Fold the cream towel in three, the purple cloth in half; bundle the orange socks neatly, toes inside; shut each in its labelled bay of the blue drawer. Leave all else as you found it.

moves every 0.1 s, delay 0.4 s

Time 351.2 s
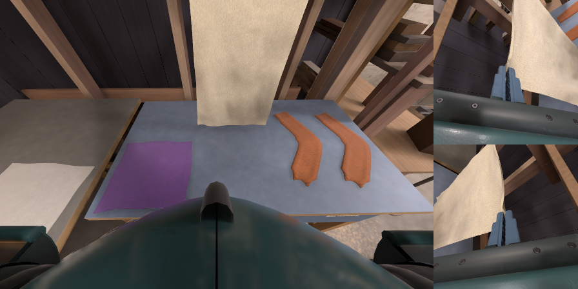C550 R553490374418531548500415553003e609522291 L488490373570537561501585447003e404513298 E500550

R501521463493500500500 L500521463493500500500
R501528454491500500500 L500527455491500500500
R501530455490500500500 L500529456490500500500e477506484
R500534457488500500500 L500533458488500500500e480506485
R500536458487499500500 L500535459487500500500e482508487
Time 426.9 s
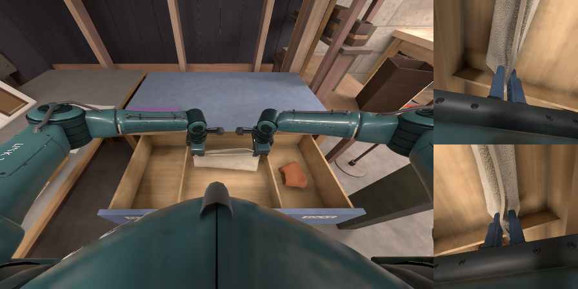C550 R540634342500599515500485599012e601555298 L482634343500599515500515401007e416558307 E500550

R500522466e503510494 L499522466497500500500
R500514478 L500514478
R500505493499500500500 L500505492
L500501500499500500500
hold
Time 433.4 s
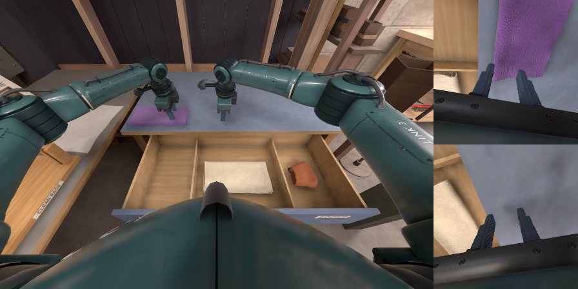C550 R505602376497597524506476597039e565544313 L452603379502597524506476597039e408550305 E500550

B500538500
B500536500
R500500500 B500535500
B500534500
B500532500
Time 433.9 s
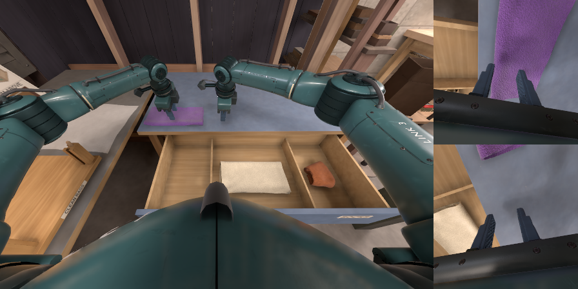C550 R505602376497597524506476597039e564544313 L452603379502597524506476597039e407550305 E500550

B500529500
B500525500
B500521500
B500517500
B500512500
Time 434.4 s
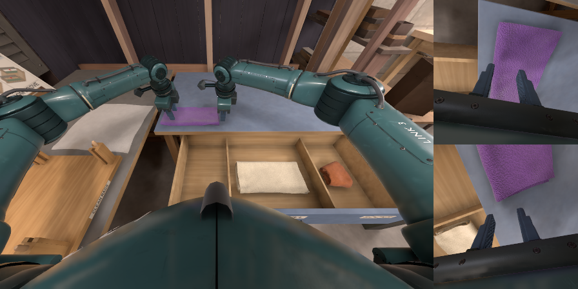C550 R505602376497597524506476597039e563544313 L452603379502597524506476597039e407550305 E500550

B500508500
hold
hold
hold
R503518499500498500500 L498518496500498500500
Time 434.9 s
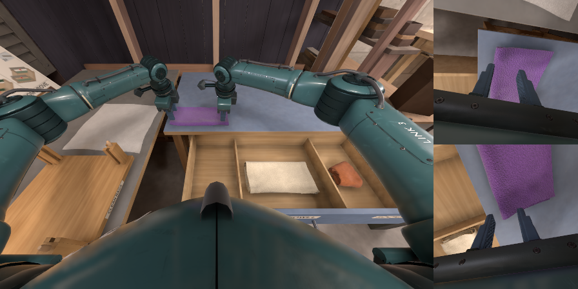C550 R505602376497597524506476597039e563544313 L452603379502597524506476597039e407550305 E500550

R505536499500497500500 L497535493500496500500
R504538499 L498537494
R501526500500499500461 L499525498500499500461
R500514502 L499514502
R500508506 L500508505
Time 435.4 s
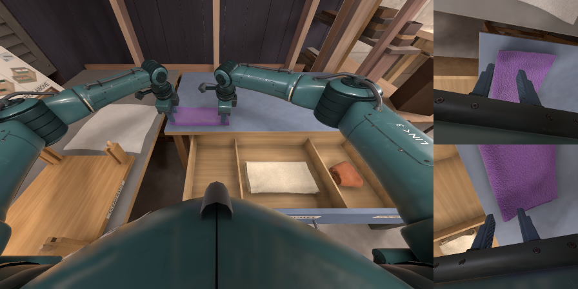C550 R506609376497597524504476597039e564548313 L451610377501597524503476597039e406553304 E500550

R500508510 L500509507
R501507509 L500509509
R500507508 L500509512
R501508507 L500509512
R501509505
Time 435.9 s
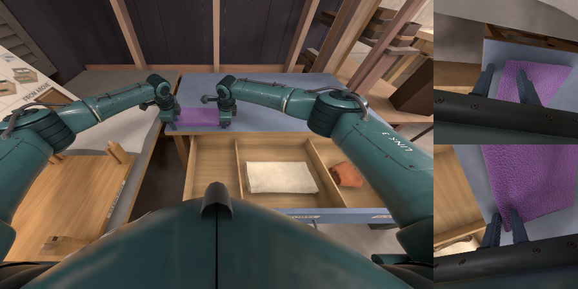C550 R506616378497597524503476597012e562552314 L451616378501598522502478598039e408556305 E500550

hold
hold
hold
R502487491499502500500 L499487494499502501500
R501467480499504500500e522478501 L499466487499504501500e484481496
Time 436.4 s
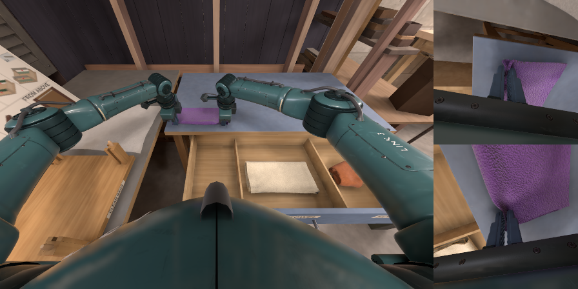C550 R506616380496597525503475597007e560552314 L451616381501597525502475597006e410557306 E500550

R500455470498506500500e523472500 L500455483499506500500
R498454463498509500500e519475499 L501455481498509501500
R497462458496513499500e514479499 L502463481496513503500
R496467453495517499500e508480499 L503467482496516503500e497491500
R496472450494519498500e504483499 L505472482495518504500e498487500
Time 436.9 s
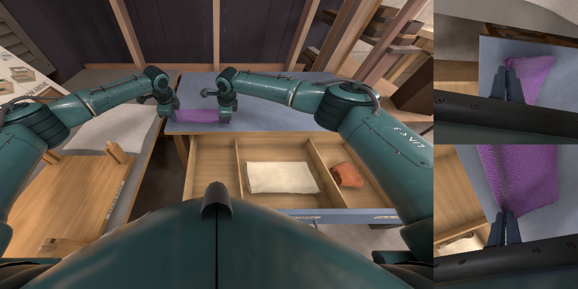C550 R506604372498597524508476597005e567544313 L451604376502597524507476597005e404550303 E500550

R495474448494519498500 L506476483495518504500e500484501
R494480449495520498500 L510481485497520503500e500487501
R494486452496522498500 L514488486499522502500
R493493452496525498500 L517494487500524503500
R492495454498525498500e489496502 L520497489501524502500
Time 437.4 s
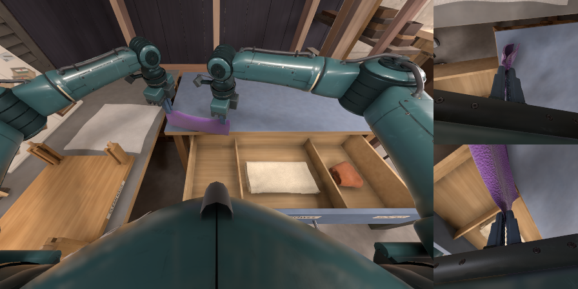C550 R504588346506599515535484592005e572535312 L454588366501599517536484592005e402543303 E500550

R490499456498525498500e486493502 L522501490501524502500
R488502458498525498500e484486501 L523503491501525502500
R487505464498526498500e483488500 L523506492501525501500
R485506470498525499500 L522506493502525500500
R483507474497525499500 L523508494502525500500
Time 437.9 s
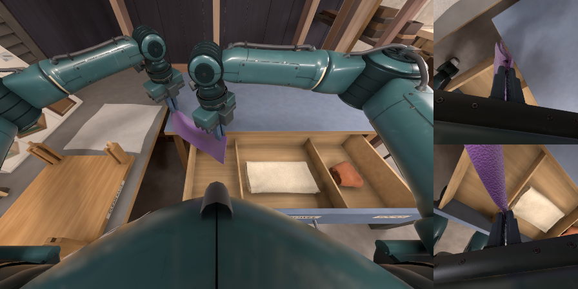C550 R501584323513599507567486573005e569533313 L462584360504599516569486571004e403541303 E500550

R482509478497525499500 L523509496502525501500
R482513482498525499500 L520513497502524501500
R482518486498524499500 L518517497502523500500
R482530490498519498500 L515531497503519498500
R482540493498512497500 L512540499503514496500e499520497
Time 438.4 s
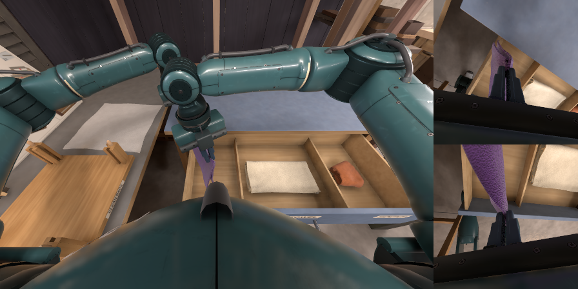C550 R492586305517598493594486531005e558530313 L476587356510598517595486527004e408542306 E500550

R489529497499506498500 L505529500501507497500
R496511499 L501510500
hold
hold
L500500500
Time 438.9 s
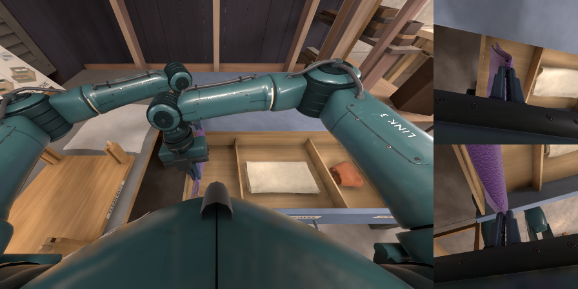C550 R483602300518597484598482503005e548539313 L483603355517597517598483497004e410551306 E500550

hold
hold
hold
hold
hold
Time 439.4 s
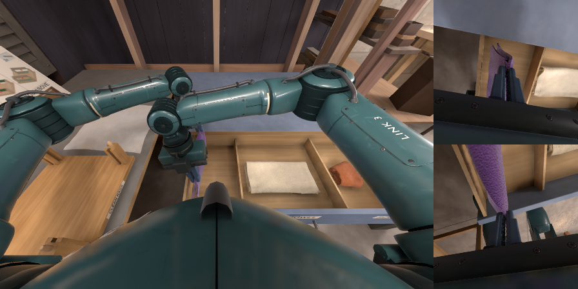C550 R483602300517597485599483503005e548540313 L483603355518597517598483497004e410551306 E500550

hold
hold
hold
hold
hold
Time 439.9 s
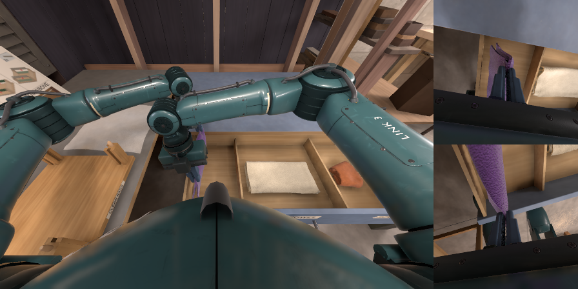C550 R483602300517597485599483503005e548540313 L483603355518597517598483497004e410551306 E500550

hold
R495521500500500499500 L495521500500501499500
R491542500500500497500 L491542500500501498500
R492551500 L492553500500501497500
R498550500e490524496 L498550500e501521495
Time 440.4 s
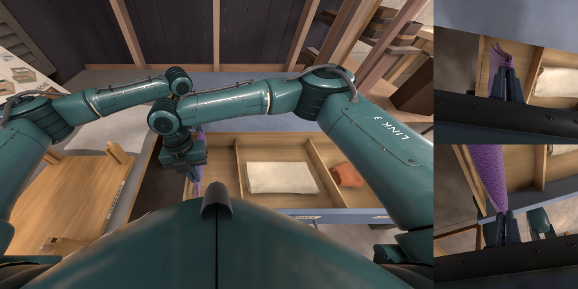C550 R483602300517597485599483503005e548540313 L483603355518597517598483497004e410551306 E500550

R512545500500501503500 L512545500501500502500
R525538499500501506500 L525538500501499506500
R534534499500501509500 L535533499500498509500
R537531499500502510500 L536530500500498510500
R534529499500502511500 L533528500501498511500
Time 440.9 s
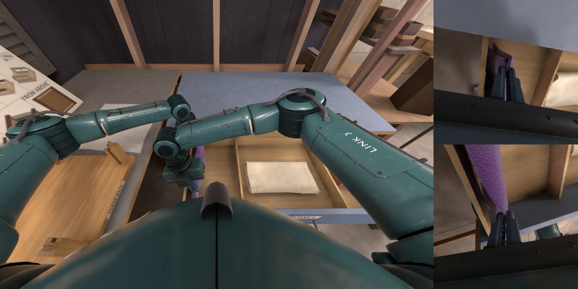C550 R481624300520597484598480503005e542550312 L481625355520597517598481496004e408560303 E500550

R529529499500502511500 L529528500501498511500
R526529499500502510500e539512490 L527529500501499510500
R525528499500502509500e535510489 L525528500500499509500
R515517499500501506500 L515516500500499506500
L505504500
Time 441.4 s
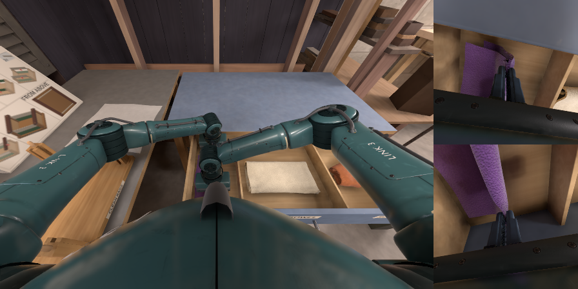C550 R499643300500599484600500500005e569561310 L500644355500599517600500500004e438569308 E500550

R500500500
hold
hold
hold
R500500500500500500520 L500500501500500500519
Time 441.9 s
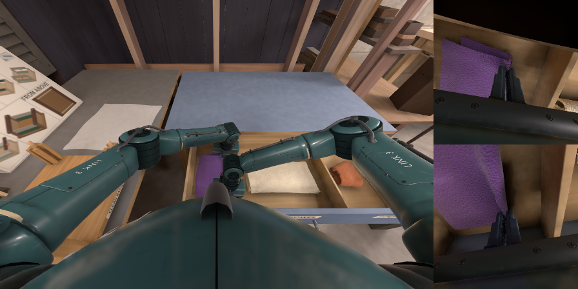C550 R506651300491598485600509498005e579563307 L507652355491598517600508501004e453572306 E500550

hold
L500500500
hold
hold
hold
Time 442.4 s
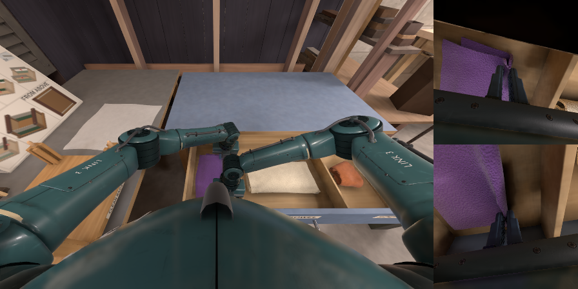C550 R506651300491598485600508498015e578563307 L507652355492598517600508501020e453572306 E500550

R504493500 L504494500
R511482500 L511483500
R512469501 L513469500e504483507
R505458501 L505457500e492477510
R498453501 L497452500e485476511
R497452499 L495450500e484476510
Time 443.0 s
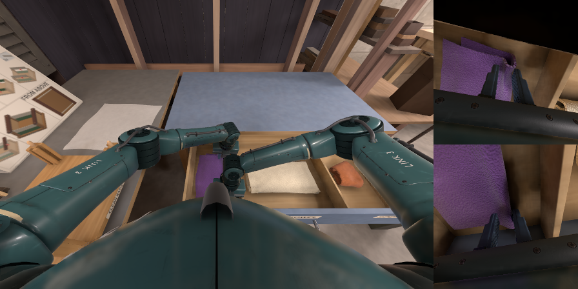C550 R507650299491598484600509498025e579563307 L507651355492598517600508501023e453572306 E500550

R498463499e501472503 L496462499e489481507
R499482500e495470505 L498482499
Re489469507 L499497500
Re484466506
Re484467504
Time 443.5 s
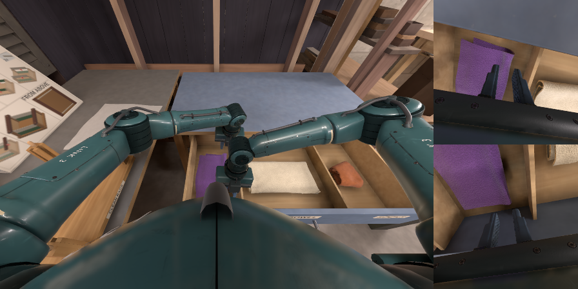C550 R509626300491598485600509498025e586547308 L509626355492598517600508501023e447559311 E500550

R500499500e482468503
Re481468501
R502494499500500500476e485471499 L496492498
R504483494e498476495 L488475495499500500500
R506477489499500499500e506478493 L479462492498500499500
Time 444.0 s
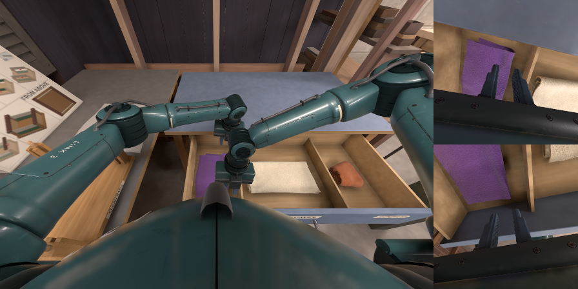C550 R509623299491598485600509498025e579533310 L509623355492598517600508501023e447558311 E500550

R510485483499500498500e508487494 L470464487497500499500
R513492480499499498500e507492496 L465467485496500498500
R514497479499499498500e508496497 L463470484495500498500
R514499479499500498500e509501497 L462471483495500498500
R515500478499500498500 L462472483495500499500
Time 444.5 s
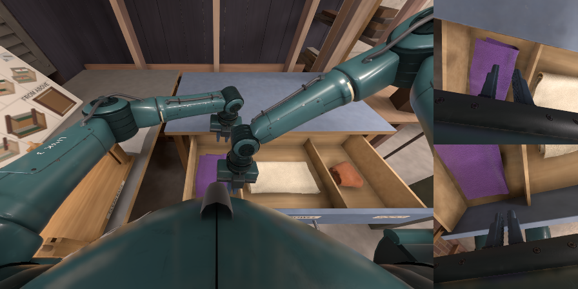C550 R511617296492598484600508498000e576517308 L502612352493599515600507501023e436552313 E500550

R515499478499500498500 L462471483495500499500
R514499479499499498500 L463472483495500498500
R514500479499499498500 L462472484495500498500
R515500478499500498500e498494498 L463472484495500498500
R512499482499500498500e495491499 L470476486496500499500
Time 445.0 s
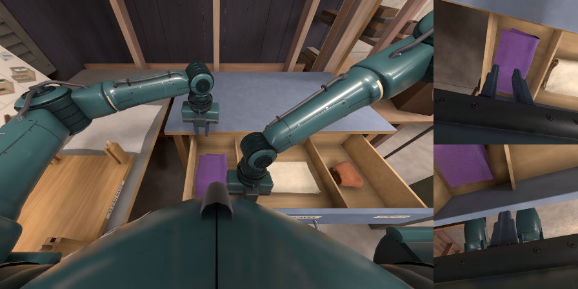C550 R518615285496598483600504499000e580516307 L484597344496600508600504500023e417547309 E500550

R506499491e495494499 L484488493
L496497498499500500500
L500501500
hold
hold
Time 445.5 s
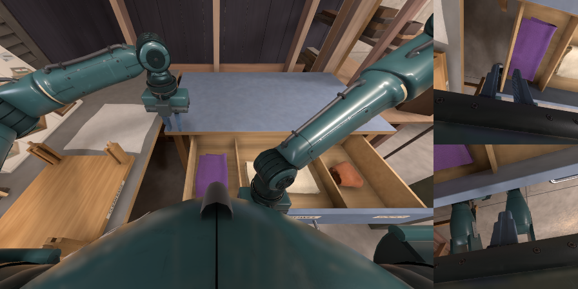C550 R526616274499598481600501499000e580514306 L465583335500600501600500500023e400542301 E500550

R500523501
R500544502e498546515
R500546509502500500500e508558510
R501536518505500500500e516549502
R501521527508500500500e517531497
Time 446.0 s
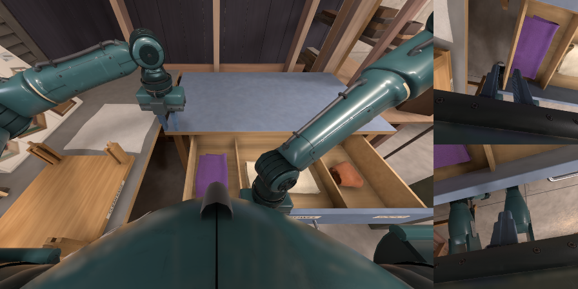C550 R526619274500598481600500499000e579516307 L464582335500600500600500500023e399542301 E500550

R500508535509500500500e519520494
R500505543510500500500e519517492 L500501501
R500504544510500500500e518517492
R500503547513500500500e513516493
R500501552517500500500e507505497
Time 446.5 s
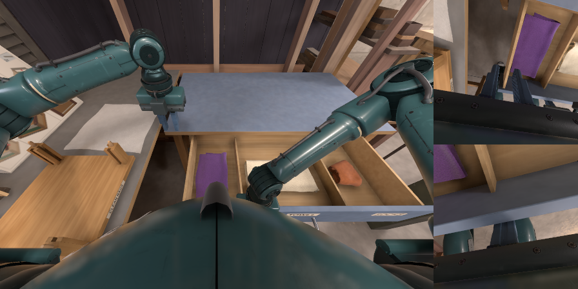C550 R526635284500599490600500500000e586538309 L464583335500600500600500500023e399542301 E500550

R501501557519500500500e500499500
R501501560519500500500e498498501
R501500561520500500500e495499502
R501500561521500500500e493500503
R501499560520500499500e493503503
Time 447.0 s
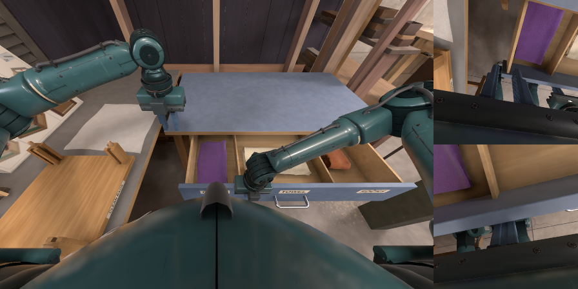C550 R526635307500599515600500500000e591543306 L464582335500600500600500500023e399542301 E500550

R501498559520500499500e497510501
R500497559520500500500e501518498
R501496558520500500500
R501495553519500500500
R501494547517500500500
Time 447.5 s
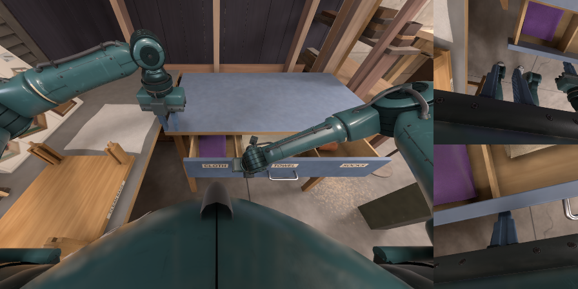C550 R526637333500590544600500500000e589544307 L464582335500600500600500500023e399542301 E500550

R500494537511500500500e492502503
R500495528
R500495523
R500495523
R500495523
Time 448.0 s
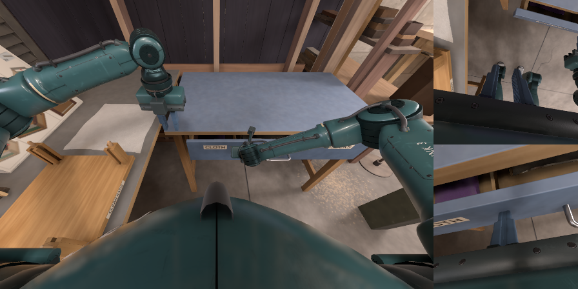C550 R527636359500572569600500500000e586553307 L464582335500600500600500500023e399542301 E500550

R500496522
R500496516
hold
hold
hold
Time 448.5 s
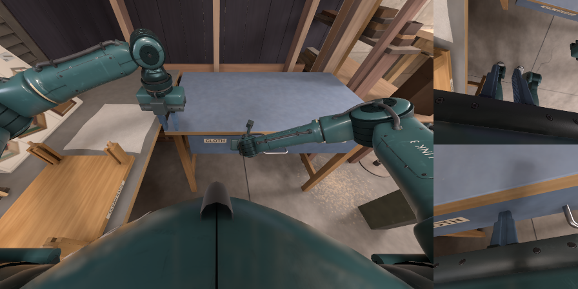C550 R527636367500572569600500500000e584553307 L464582335500600500600500500023e399542301 E500550

hold
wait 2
R505487491501501500540e510488498
R511478472499501500500e521482494
R514477458496500501500e528479490
R518474460496500501500
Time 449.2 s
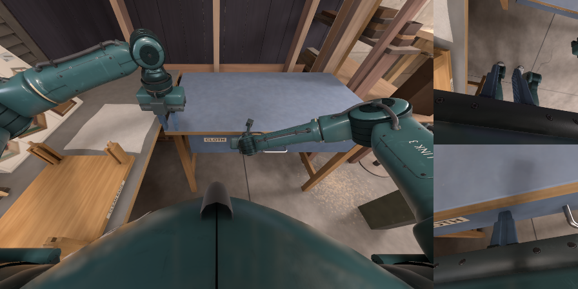C550 R527636368500572569600500500000e584553308 L464582335500600500600500500023e399542301 E500550

R522472466493500500500
R526469471491500500500
R529467474490500500500
R530467476490500500500
R530467477489500500500e535480465
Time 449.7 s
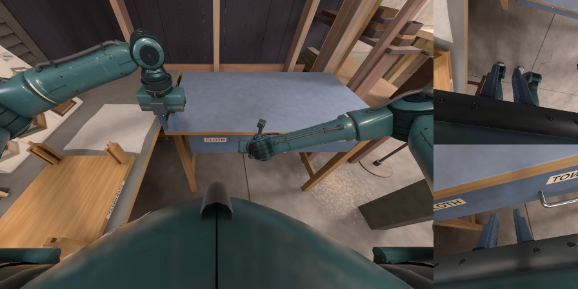C550 R536623351500576565600500499036e598542302 L464582335500600500600500500023e399542301 E500550

R530467477489500500500
R530466477490500500500
R528469479491500500500
R517480487494500500500
R505493495
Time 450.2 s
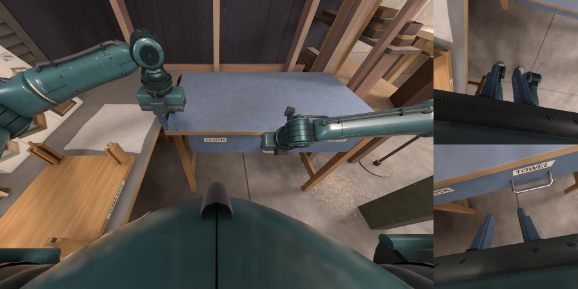C550 R552606338500587550600500499040e617530284 L464582335500600500600500500023e399542301 E500550

hold
hold
hold
hold
hold
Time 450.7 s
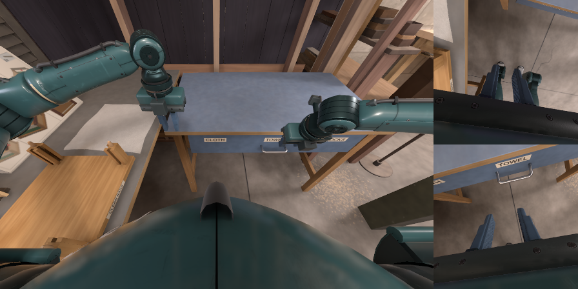C550 R560598332500591542600500499040e623528274 L464583335500600500600500500023e399542300 E500550

hold
hold
hold
hold
hold
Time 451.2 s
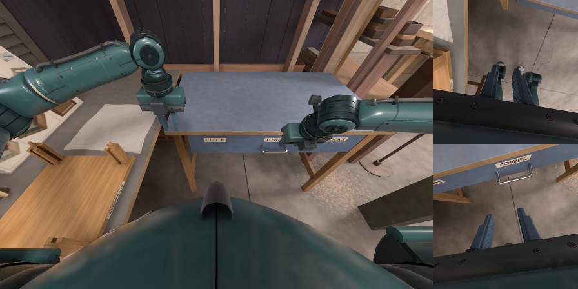C550 R560597332501591542600500499040e623528274 L464582335500600500600500500023e399542301 E500550

hold
hold
hold
hold
hold
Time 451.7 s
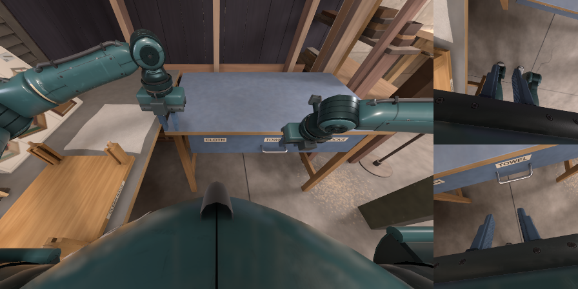C550 R560597332500591542600500499040e623528274 L464582335500600500600500500023e399542301 E500550

done
